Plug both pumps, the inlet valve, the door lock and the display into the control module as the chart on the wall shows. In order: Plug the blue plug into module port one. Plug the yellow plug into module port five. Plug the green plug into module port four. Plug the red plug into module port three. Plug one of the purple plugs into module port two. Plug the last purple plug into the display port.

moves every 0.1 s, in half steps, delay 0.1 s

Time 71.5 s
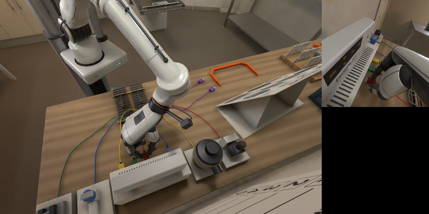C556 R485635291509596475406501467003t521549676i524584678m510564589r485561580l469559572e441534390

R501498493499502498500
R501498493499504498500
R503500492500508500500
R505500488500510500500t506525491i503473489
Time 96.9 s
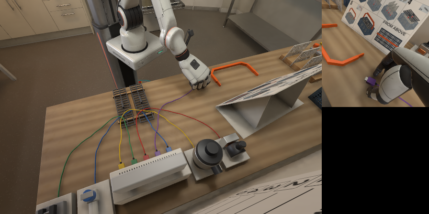C556 R551645390518597519574500433022t522536677i522597678m509562606r486557594l470555585e470507450

Rt500507500i500495500
hold
Rt500507500i500494500
Rt500505500i500494500
Rt499505500i500494500
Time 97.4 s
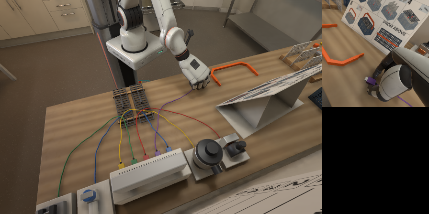C556 R551645390518597519574500433010t522544677i522590678m509562606r486557594l470555585e470507450

Rt499505500i500494500
Rt500505500i501494500
Rt500501499i500498499
Rt501510497i502490497m500500498r500500498l500501498
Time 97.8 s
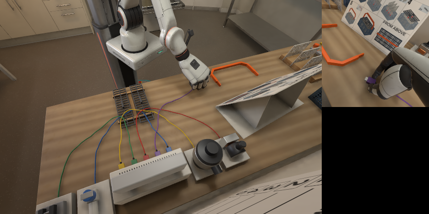C556 R551645390518597519574500433005t521548677i522586679m509562606r486557594l470555585e470507450

R498500501t502519493i503482493m500499495r500500496l500500496
Rt503526491i504476491r500500496l501500496
Rm500500495r500500496l501501496
R498492501m500500495r500500496l501501496
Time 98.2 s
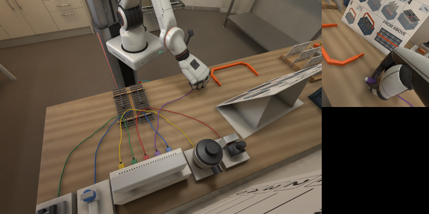C556 R551645390518597519574500433002t521549676i522584678m509561601r486557590l470556581e470507450

R497482499r500500496
R497462495500504500500m500500496r500501496l500501497
R494440487500508500500m500500496r499501496l500501497
R489426478500514500500
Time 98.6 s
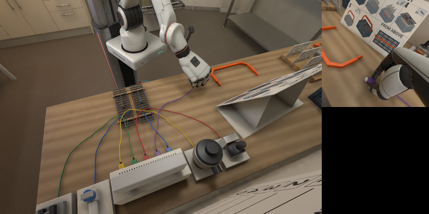C556 R551640389518597519573500431002t521549676i522584678m509562596r486557585l470557576e468506453

R485428469500522500500m500500496r499501497l500501497
R485432465500524500500
R485434465501526502500m500501497r500502498l500501498
R484434463501526502500
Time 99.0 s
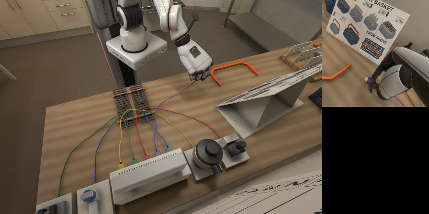C556 R548622382522596516559500419002t521549676i522584678m510562591r486559581l469559573e459505465

R483432461498528501500m500502498r500502499
R482428460499528503500
R482426458501530502500
R480422454499532503500
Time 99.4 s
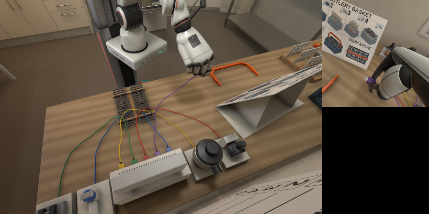C556 R545609374524596511542500409003t521549676i522584678m510564589r486560580l469559572e455505469

R476424451499534503500
R469428446499536503500
R458442441499536503500
R447460437499534503500
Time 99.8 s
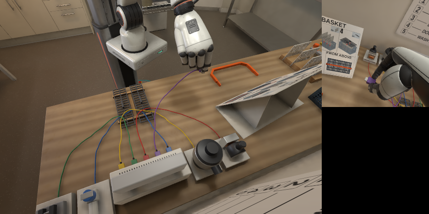C556 R539593363526596505517500402003t521549676i522584678m510564589r486560580l469559572e453505472

R439474434499534503500
R434482432499534503500
R434486434499534503500
R434486432499534503500
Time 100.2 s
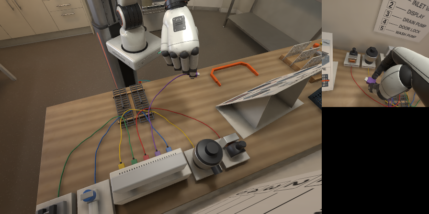C556 R525588348527596498492500400003t521549676i522584678m510564589r486560580l469559572e455505471

R434486432499534503500
R432486433499536503500
R434486434499536503500
R434486434499534503500
